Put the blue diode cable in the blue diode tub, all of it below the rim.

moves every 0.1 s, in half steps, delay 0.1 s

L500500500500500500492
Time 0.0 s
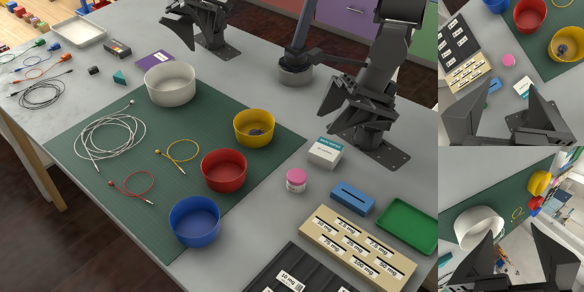C545 R479637480499560420571444457075 L542636395459588476493523597075

L496500504497510497500
L489500512493524493492
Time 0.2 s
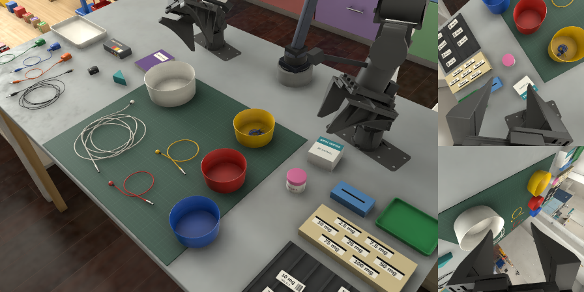C545 R479637480499560420571444457075 L542636395459588476493523597067

L482498519487542490500
L476496522480558486492
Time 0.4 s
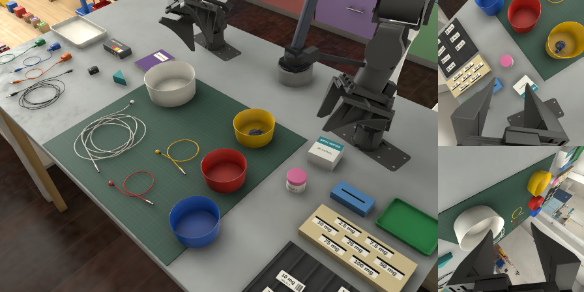C545 R479637480499560420571444457075 L541637397459589479504525597059

L474496525476570485500
L468498530473582482493
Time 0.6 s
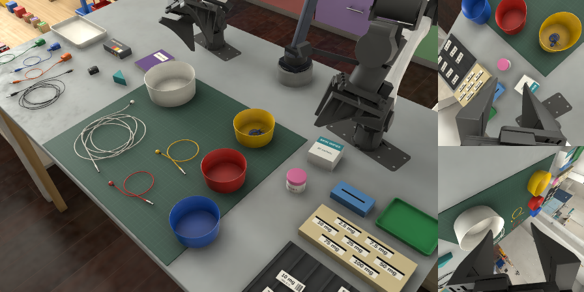C545 R479637480499560420571444457075 L538636399459589481526531591051

L467500532470586482500
L467500535469590484500
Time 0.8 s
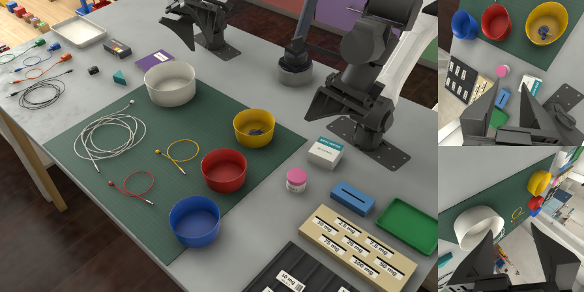C545 R479637480499560420571444457075 L535636402460590485552537577044

L467500535470590485500
L467500535469590486500
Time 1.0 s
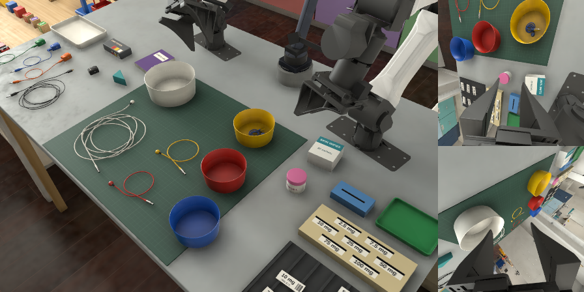C545 R479637480499560420571444457075 L532637406460591487574540554044

L467502532469588489500
L465502533469590489500
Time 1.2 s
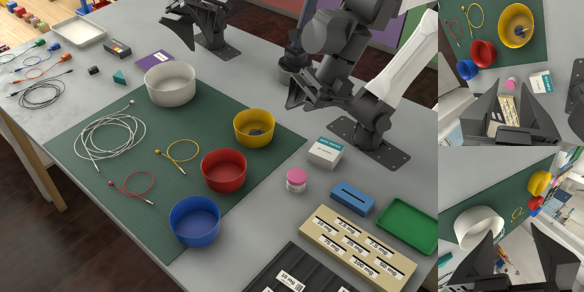C545 R479637480499560420571444457075 L529637409461591490588540524044

L465506533469588489500
L465508533470590491500
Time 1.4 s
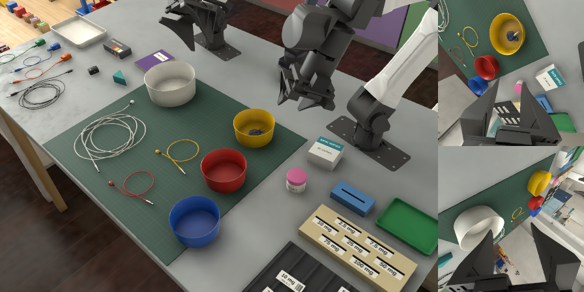C545 R479637480499560420571444457075 L526637413462592492592538492044

L465512533469590492500
L465514533469590495500
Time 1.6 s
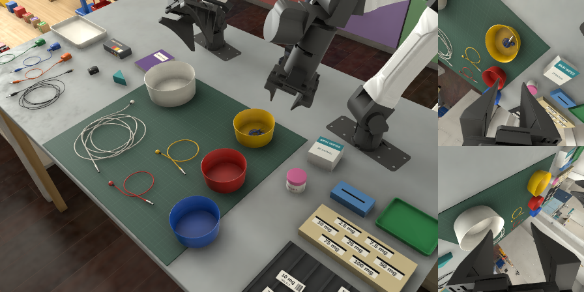C545 R479637480499560420571444457075 L522638416463593495586532460044

L465520533469590495500
L464528535467590496500
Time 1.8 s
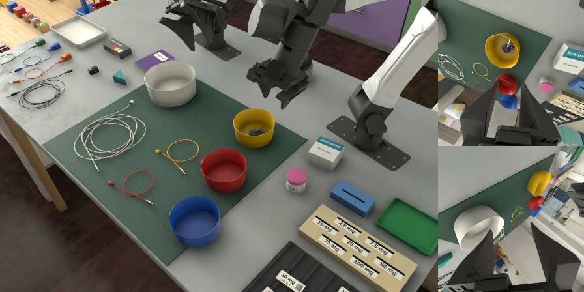C545 R479637480499560420571444457075 L519640419463593496570525433044

L462534533469586498500
L468538530473578499500
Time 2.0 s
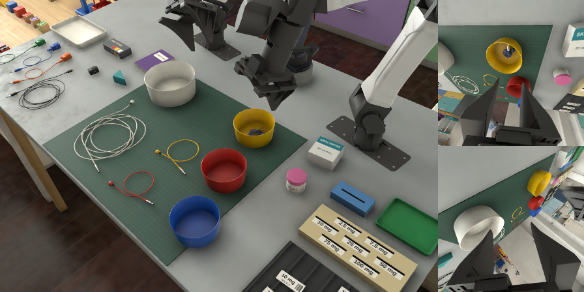C545 R479637480499560420571444457075 L515643423463593497546516413044

L474540525479564499500
L481540520482550499500
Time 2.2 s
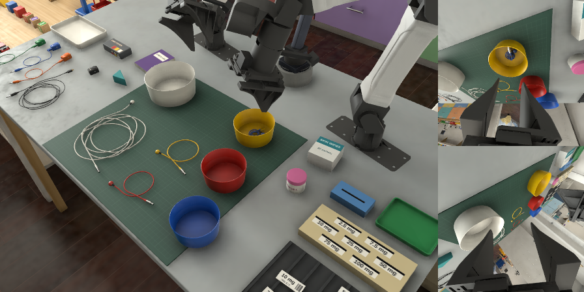C545 R479637480499560420571444457075 L512647426462593499523508403044

L489532514487534499500
L494520509493520499500
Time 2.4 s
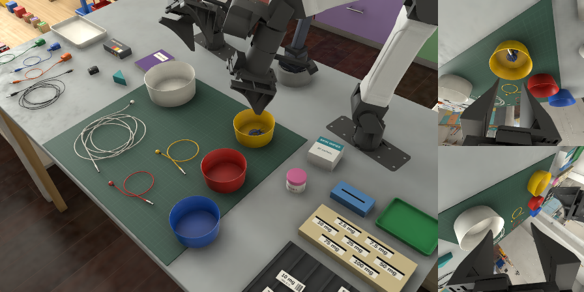C545 R479637480499560420571444457075 L510650427462593499507502400044

L499510501
hold
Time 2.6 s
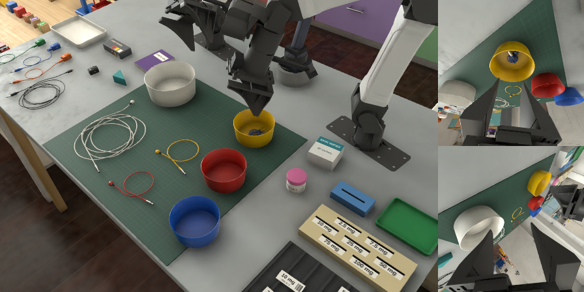C545 R479637480499560420571444457075 L510652428463593500502501400044

hold
L501506501
L500516500500502497500
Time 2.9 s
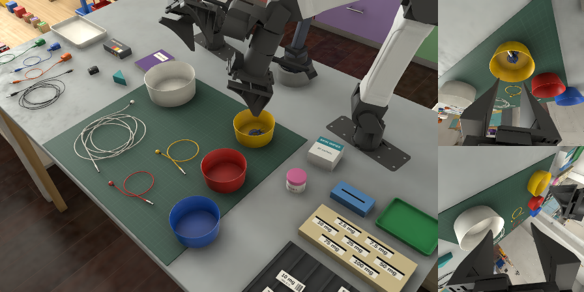C545 R479637480499560420571444457075 L510652428463593500502501400044

L500528497503502494500
L499538499507502493500
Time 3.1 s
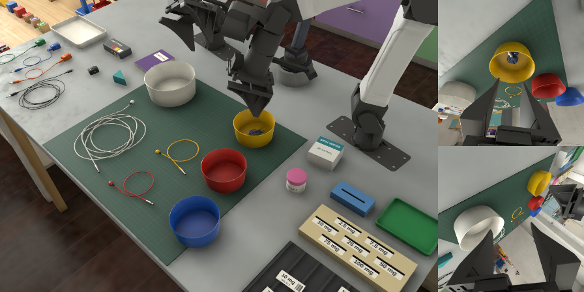C545 R479637480499560420571444457075 L510653428463593500502501400044

L500546497507502493500
L499552499
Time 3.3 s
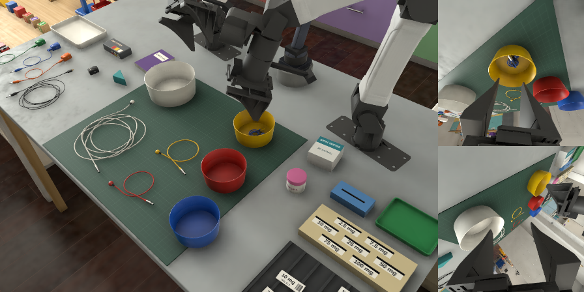C545 R479637480499560420571444457075 L510656428465594502501503400044

L497554500
L497550500
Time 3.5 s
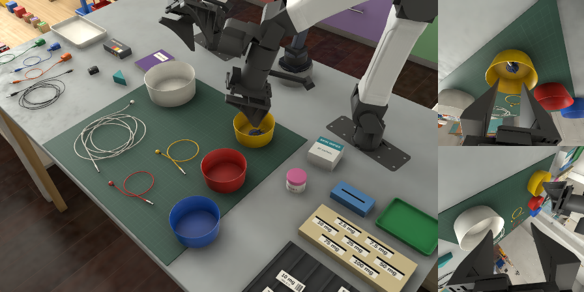C545 R479637480499560420571444457075 L510661428467594504501504400044

L499544499
L500534497
